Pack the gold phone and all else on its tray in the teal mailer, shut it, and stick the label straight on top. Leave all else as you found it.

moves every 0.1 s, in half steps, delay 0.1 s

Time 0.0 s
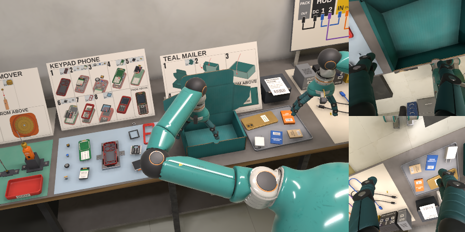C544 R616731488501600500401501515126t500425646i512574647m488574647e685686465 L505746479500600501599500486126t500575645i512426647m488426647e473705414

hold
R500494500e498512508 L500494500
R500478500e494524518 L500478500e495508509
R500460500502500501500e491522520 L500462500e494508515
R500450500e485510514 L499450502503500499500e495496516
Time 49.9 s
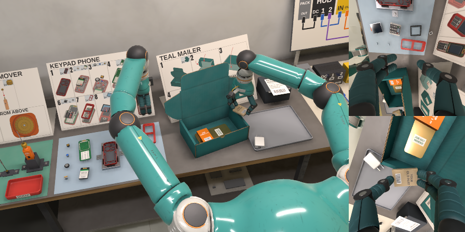C544 R550744510499600501428499570048t500464645i512529647m488529646e612696469 L457727502500600500482500598042t500530645i512471646m488471646e452680428

R402500463500534500500e417492491
R406506462500534500500e421500487
R411514466500534502500e424504485
R429534472500526502500
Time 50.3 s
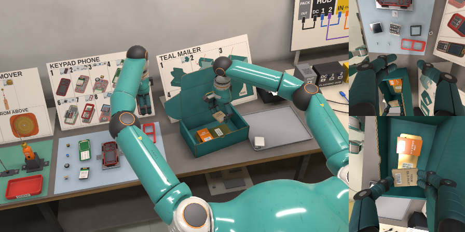C544 R528744502500600501449499586048t500464645i512529647m488529646e594695467 L457726502500600500482500598042t500530645i512471646m488471646e452680428

R448552481500518500500
R471562489
R488560495
R498546498500500502500
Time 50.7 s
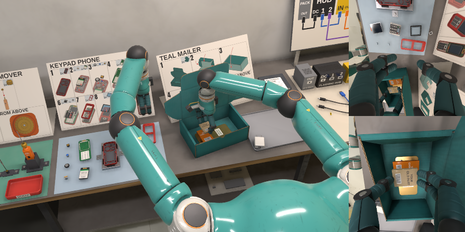C544 R516754498500600501462499592048t500464645i512529647m488529646e584700464 L457726502500600500482500598042t500530645i512471646m488471646e452680428

R500530500
R500520502
R500516500
R500510500
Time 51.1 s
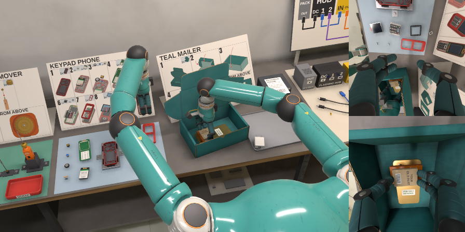C544 R516762498499600501462498592048t500464645i512529647m488529646e584704465 L457726502500600500482500598042t500530645i512471646m488471646e452680428

hold
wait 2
Rt500506499i500495499m500495499
R500498500t500501500i500499500m500499500
R500496500t500499500i500502500m500502500
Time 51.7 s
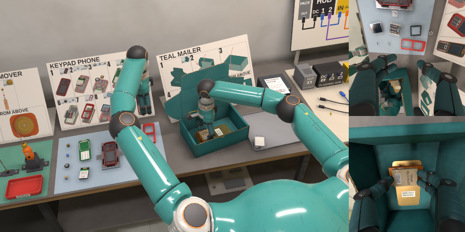C544 R516763498499600501462498592049t500463645i512529647m488529647e584705465 L457727502500600500482500598042t500530645i512471646m488471646e452680428

R500494500t500498500i500503500m500503500
R500488500t500497500i500504500m500504500
R500480500t500495500i500508500m500508500
R502462500t500498500
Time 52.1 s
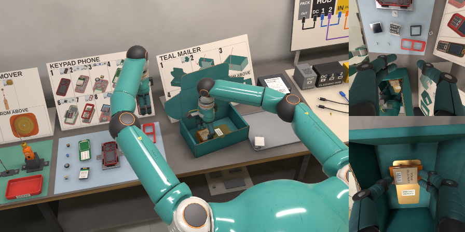C544 R516761498499600501462498592055t500460645i512533647m488533647e584704465 L457727502500600500482500598042t500530645i512471646m488471646e452680428

R504448500t500501500e502466498
R518438494500494500500
R533442489500486500500t500501500
R545458486500476500500
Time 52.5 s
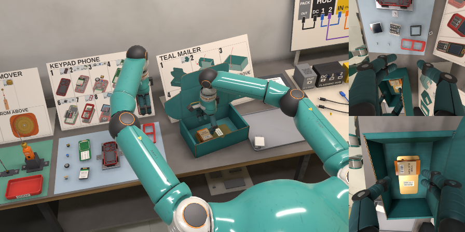C544 R519749497499600501459498591062t500460645i512539647m488539647e586698465 L457727502500600500482500598042t500530645i512471646m488471646e452680428

R553478485500468498500
R559492483500464498500
R564498480500462500500
R568500480500464500500e577498507
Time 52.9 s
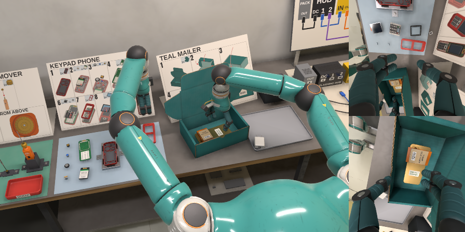C544 R530745493499600502438498579062t500460645i512539647m488539647e599695468 L457727502500600500482500598042t500530645i512471646m488471646e452680428

R569500482500464500500e571496504
R567500484500464500500e570502500
R567500484498464498500e568504496
R567498486498464498500e566498492
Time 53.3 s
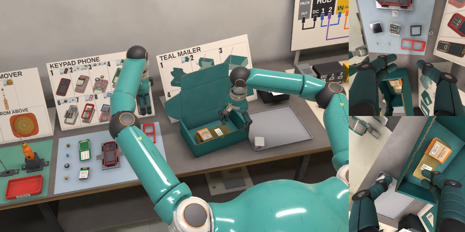C544 R545745489498600502419497559062t500460645i512539647m488539647e616696469 L457726502500600500482500598042t500530645i512471646m488471646e452680428

R565500488500464500500
R563500490500464500500
R561504491500464498500
R555512491500464498500
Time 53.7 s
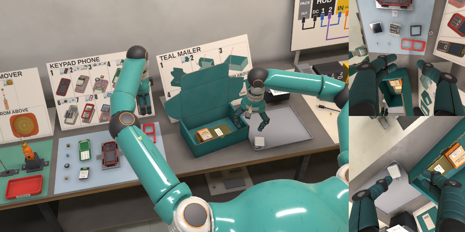C544 R560745487498600501406498534062t500460645i512539647m488539647e630696467 L457727502500600500482500598042t500530645i512471646m488471646e452680428

R548522494500466500500
R538548497498480500500
R530570497
R518568496500498500500
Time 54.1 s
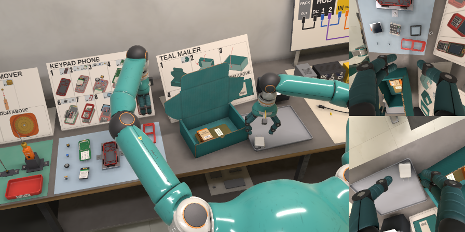C544 R569753485498600500401498515062t500460645i512539647m488539647e641699464 L457726502500600500482500598042t500530645i512471646m488471646e452680428

R504550500
R500528500
hold
hold
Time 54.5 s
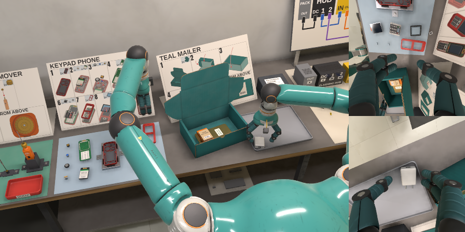C544 R571762485498600500401498514062t500460645i512539647m488539647e643705463 L457727502500600500482500598042t500530645i512471646m488471646e452680428

R500500500
Rt500504500i500496500m500496500
R496504500t500505500i500495500m500495500e492494503
R494508501500498500500t500505500i500495500m500495500
R494512501i500498500m500498500
R498516500t500507499i500495499m500495499
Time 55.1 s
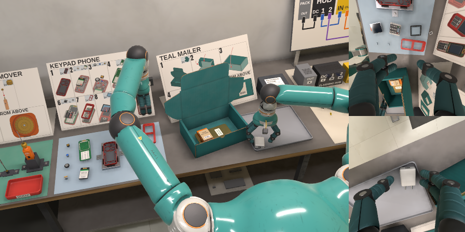C544 R570763485498600500401498514054t500464645i512535647m488535647e643704463 L457727502500600500482500598042t500530645i512471646m488471646e452680428

R500514500t500502500i500498500m500498500
R500510500t500499500i500499500m500499500
R500508500i500501500m500501500
R500506500m500501500
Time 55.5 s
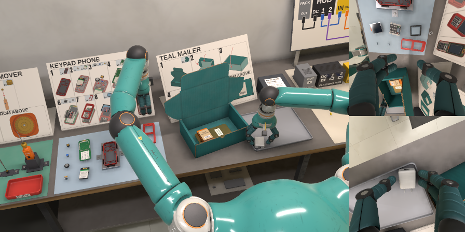C544 R570765485498600500401498514048t500467645i512532647m488532646e642706464 L457726502500600500482500598042t500530645i512471646m488471646e452680428

R500504500
hold
hold
hold
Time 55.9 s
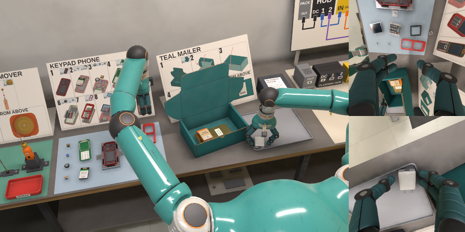C544 R570766485498600500401498514050t500466645i512533646m488533646e642706464 L457727502500600500482500598042t500530645i512471646m488471646e452680428

Rt500508500i500492500m500492500
Rt500512500i500488500m500488500
Rt500512500i500488500m500488500
Rt500512500i500488500m500488500
Rt500502499i500499499m500498499
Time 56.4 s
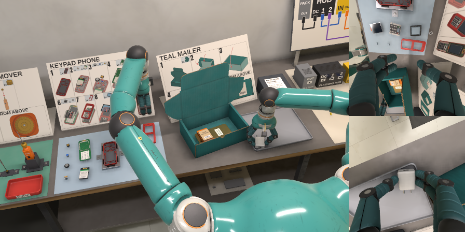C544 R570766485498600500401498514034t500474646i512525647m488525647e642706464 L457727502500600500482500598042t500530645i512471646m488471646e452680428

Rt500507497i500496498m500496498
Rt500511496i500493497m500493497
Rt500511496m500492497
R500494500t500512497i500491498m500490498
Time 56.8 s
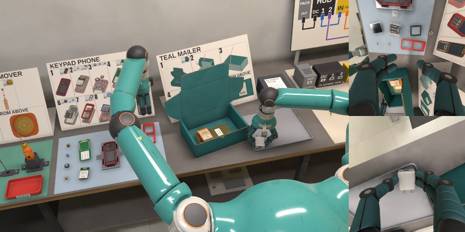C544 R570766485498600500401498514033t500474645i512525647m488525647e642706464 L457727502500600500482500598042t500530645i512471646m488471646e452680428

R500482500
R500468500
R500458500
R498440500
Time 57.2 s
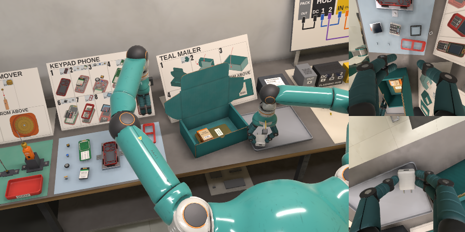C544 R570762485498600500401498514033t500474646i512525647m488525647e642705464 L457727502500600500482500598042t500530645i512471646m488471646e452680428

R498418502
R492416505500494498500
R485436507500484498500
R479460510500476500500
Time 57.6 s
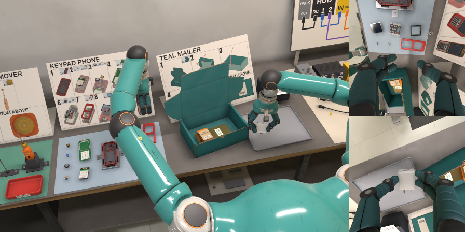C544 R569746486498600500401498511033t500474646i512525647m488525647e641698464 L457726502500600500482500598042t500530645i512471646m488471646e452680428

R481480512500470500500e476486506
R485492511500464500500
R485494509500462500500
R483496510502464500500
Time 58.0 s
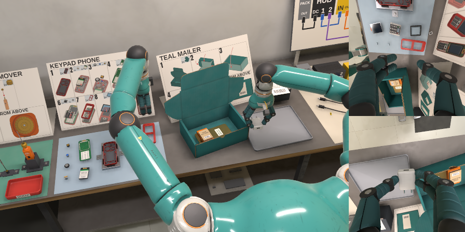C544 R565741488498600499401498487033t500474646i512525647m488525647e636695465 L457727502500600500482500598042t500530645i512471646m488471646e452680428

R481498512502464500500
R479500512500464500500
R477500512500462500500
R479500512502462500500
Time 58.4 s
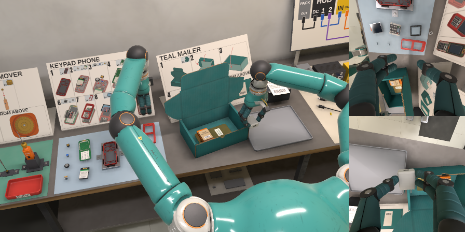C544 R560741490499600499408498460033t500474646i512525647m488525647e631696466 L457727502500600500482500598042t500530645i512471646m488471646e452680428

R479502512502464500500
R479502512500464500500
R479502514500464500500
R477502514502464500500
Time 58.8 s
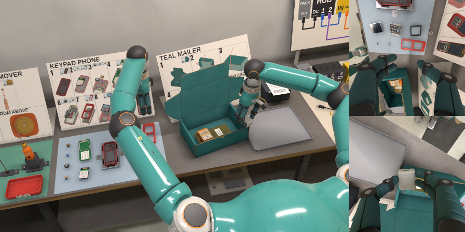C544 R556741493499600498423498436033t500474646i512525647m488525647e625697468 L457727502500600500482500598042t500530645i512471646m488471646e452680428

R477502512502464500500e478496502
R479502512500462500500
R479500512500462500500
R477500512502464502500
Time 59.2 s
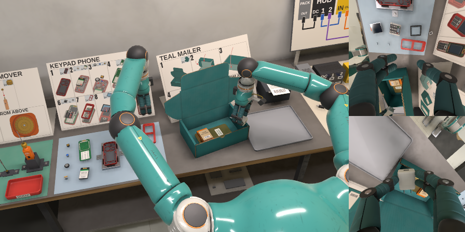C544 R551742496500600498444498417033t500474646i512525647m488525647e620697469 L457727502500600500482500598042t500530645i512471646m488471646e452680428

R477500512502464502500
R479502514500464500500
R479502512500464500500
R479502512502464500500
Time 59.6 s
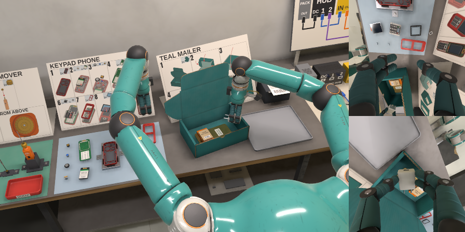C544 R546742499500600498469498405033t500474646i512525647m488525647e614698469 L457726502500600500482500598042t500530645i512471646m488471646e452680428

R481504512502462500500
R481506512500462500500
R481506510500464500500
R483506510502464500500
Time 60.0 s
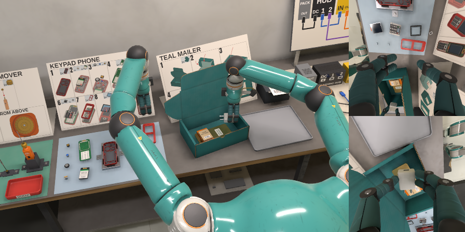C544 R542743501500600498497498400033t500474646i512525647m488525647e608698469 L457727502500600500482500598042t500530645i512471646m488471646e452680428

R485508509502464500500e484496497
R487508509502464500500
R487510507500462500500
R485522509500468500500
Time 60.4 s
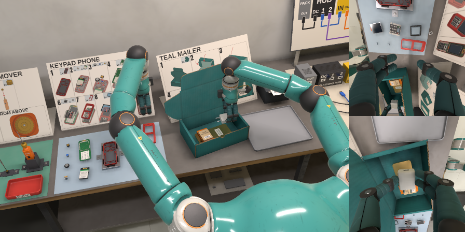C544 R539745503501600499524499403033t500474646i512525647m488525647e603698469 L457726502500600500482500598042t500530645i512471646m488471646e452680428

R479538512500480500500
R479552512500490500500
R487560507
R494556505
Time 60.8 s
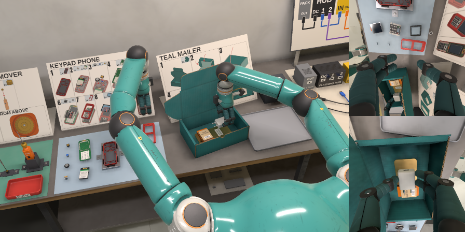C544 R535754505501600498538498407033t500474646i512525647m488525647e598702468 L457727502500600500482500598042t500530645i512471646m488471646e452680428

R498538500502500502500
R500524500
R502518500
R500514500
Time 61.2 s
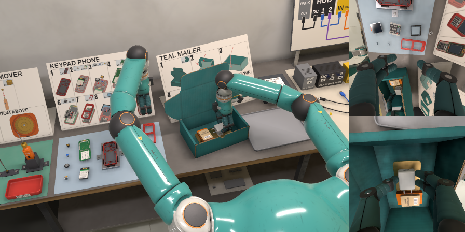C544 R534762506501600499538499407033t500474646i512525647m488525647e598707469 L457726502500600500482500598042t500530645i512471646m488471646e452680428

hold
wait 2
Rt500506499i500496499m500495499
R500498500t500499500i500499500m500499500
R500496500t500499500i500502500m500502500
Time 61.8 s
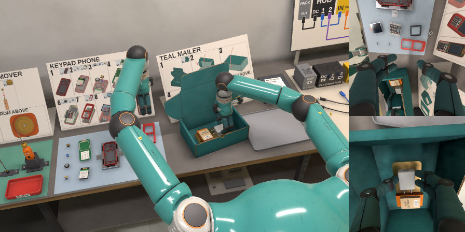C544 R534763506500600499538499407033t500474646i512525647m488525647e598709469 L457727502500600500482500598042t500530645i512471646m488471646e452680428

R500494500t500498500i500503500m500503500
R500484500t500497500i500504500m500504500
R502472500t500495500i500505500m500505500
R502452500e496468500
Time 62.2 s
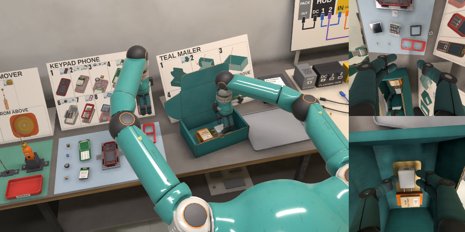C544 R534761506500600499538499407039t500471646i512528647m488528647e598708469 L457727502500600500482500598042t500530645i512471646m488471646e452680428

R508436501i500502500e500458500
R533424507500502500500
R559426511500506500500
R584440517500510500500t500500499m500500499
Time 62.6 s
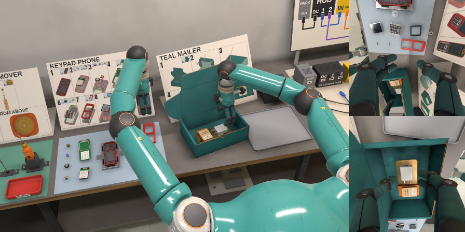C544 R537748506500600499537499407046t500468646i512531647m488531647e601700469 L457727502500600500482500598042t500530645i512471646m488471646e452680428

R598458521500512500500
R603466531500512500500
R596462538500512500500e560480493
R582456547500512498500e531470491
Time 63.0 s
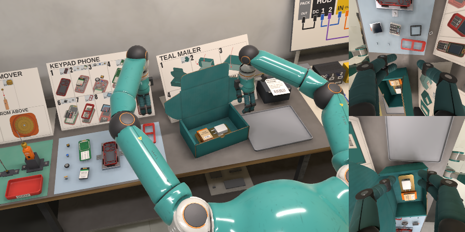C544 R557738511500600500529500404046t500468645i512531647m488531646e616696469 L457727502500600500482500598042t500530645i512471646m488471646e452680428

R571452554500512498500
R550460548500510500500
R532472539502508500500
R514484521
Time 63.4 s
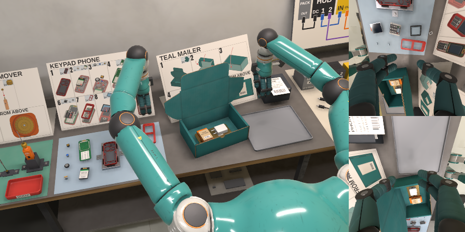C544 R573728521500600499521499402046t500468645i512531647m488531646e620690467 L457727502500600500482500598042t500530645i512471646m488471646e452680428

R505494506
hold
hold
B500500501
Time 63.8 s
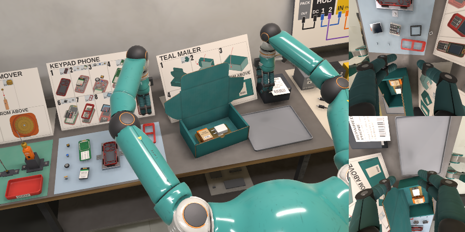C544 R575726524500600500519500402046t500468645i512531647m488531646e618689467 L457727502500600500482500598042t500530645i512471646m488471646e452680428

B501497503
B502491508
B503484513
B505477518
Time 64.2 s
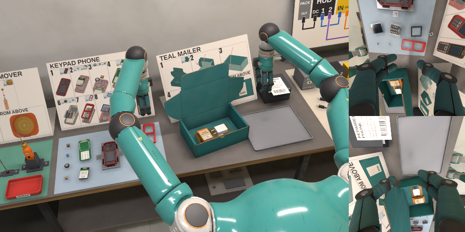C544 R574726525500600500521500402046t500468645i512531647m488531646e619689469 L457727501500600500481500598042t500530645i512471646m488471646e453680428

R502500502 B507472521
B508469524
B508468526
B508467527
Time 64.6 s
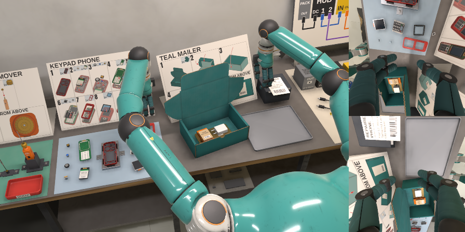C544 R575726532500600500527500404046t500468645i512531647m488531646e622689477 L459727500500600500474500597042t500530645i512471646m488471646e459680426

B508467526
B508469525
B507473522
B506477518
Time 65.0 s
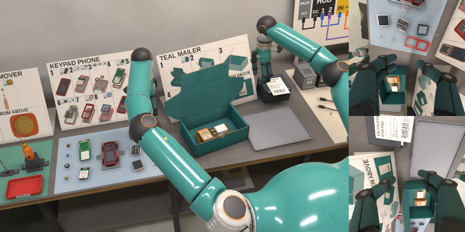C544 R574726539500600500535500406046t500468645i512531647m488531646e625689488 L461726498500600500467500594042t500530645i512471646m488471646e467680424

B504482514
B502489509
hold
hold
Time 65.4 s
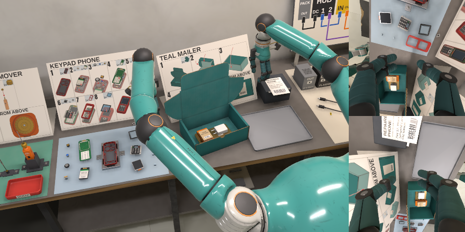C544 R574726542500600500538500408046t500468645i512531647m488531646e627689495 L463726497500600500463500593042t500530645i512471646m488471646e472680424

hold
hold
hold
R486504496t500502500i500498499m500498500 L513498505
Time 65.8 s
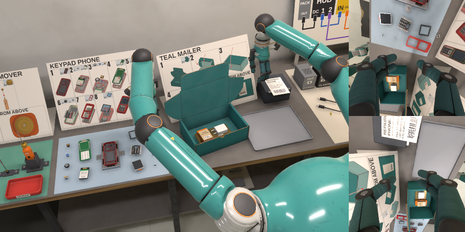C544 R573726542500600500538500408046t500468645i512531647m488531646e627689495 L462727497500600500463500593042t500530645i512471646m488471646e472680424

R471508493498500500500t500503500i500497499 L523498511500498500500
R464510494t500502500i500498500 L527498513
R470510495498500500500t500503500i500497500m500498500 L525498513498496500500
R482506496t500500501i500501500m500500501
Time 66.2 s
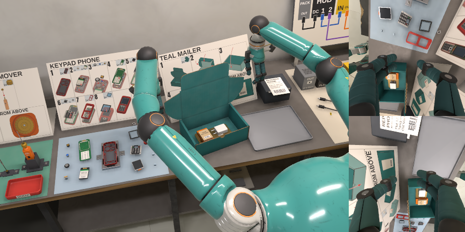C544 R567728541500600499538499408042t500470645i512529646m488530646e622689494 L467726499500600500462500593042t500530645i512471646m488471646e473679425

Ri500501500m500499500 L506500503
Rt500499500
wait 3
R502502500
hold
